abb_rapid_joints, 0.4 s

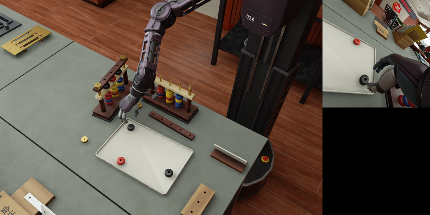R joints 60 35 -96 65 35 -39 73, 598 -220 78, -1 0 -100, 98 -17 -1, 37, tips 13 14 104, 20 65 105, 5 64 106, -8 34 56, -18 33 50. Torso joints 821. Base. Camera 1062 458 1061, -46 -48 -75, -72 70 -1
MoveAbsJ [60.2,35.4,-95.6,64.8,34.6,-39.2,72.6], vmax, fine, tool0;
g_MoveTo 37.5;
Set_thumb [12.9,14.4,104.3];
Set_index [19.5,64.7,105.5];
Set_middle [5.5,64.3,105.7];
Set_ring [-8.3,34.1,55.5];
Set_little [-18.1,32.9,50.0];
Set_torso [820.9];
Set_base [0.0,0.0,0.0];

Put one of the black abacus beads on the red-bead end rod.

MoveAbsJ [57.7,31.2,-95.0,56.4,33.9,-35.8,72.4], vmax, fine, tool0;
g_MoveTo 37.7;
Set_thumb [12.8,14.7,104.4];
Set_index [19.5,64.8,105.5];
Set_little [-18.0,33.0,50.1];
Set_base [0.0,-0.2,0.0];
